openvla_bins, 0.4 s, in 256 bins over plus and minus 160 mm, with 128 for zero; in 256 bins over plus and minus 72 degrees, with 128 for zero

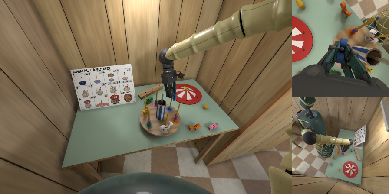R 159 -19 737, 20 85 48, -74 45 -49, 15. Base. Head 3 43. Camera 675, 0 -73 -68

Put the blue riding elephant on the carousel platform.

128 170 168 128 128 128 0 128 128 128 128 128
